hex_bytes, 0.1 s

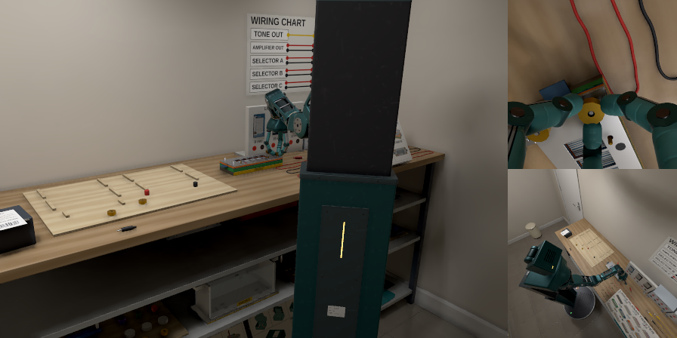R 107 443 1695, 0 100 -1, -30 -1 -96, 19, tips 0 -19 152, 15 9 152, -15 9 152. Base. Camera 503, 1 29 96, 100 -2 0

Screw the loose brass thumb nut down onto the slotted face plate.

8047FF7FD8077F3A6DFB780082F7E37CB7E47D88317E47D8800800800
